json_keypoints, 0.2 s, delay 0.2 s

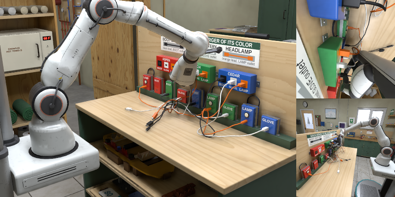R 741 98 204, 44 89 -10, -18 -3 -98, 0, tips 22 51 154, 27 78 158, 9 64 89, -14 61 79, -31 59 72. Base. Camera -312 -1111 570, 55 78 -30, 81 -58 -2
{"arm": {"points": [688.3, -8.6, 216.4, 743.1, 98.6, 213.7, 739.6, 98.0, 194.0], "thumb": [21.9, 51.4, 154.3], "index": [26.7, 78.0, 158.1], "middle": [9.4, 63.9, 88.5], "ring": [-14.1, 61.1, 79.3], "little": [-31.1, 59.2, 72.1]}, "base": [0.0, 0.0, 0.000]}

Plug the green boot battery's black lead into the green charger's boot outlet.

{"arm": {"points": [694.7, -7.7, 218.1, 748.6, 99.9, 214.9, 745.2, 99.1, 195.2], "thumb": [28.9, 82.4, 136.3], "index": [32.7, 47.0, 135.1], "middle": [9.4, 64.0, 88.8], "ring": [-14.3, 61.2, 78.9], "little": [-30.4, 59.2, 72.5]}, "base": [0.1, 0.0, 0.000]}
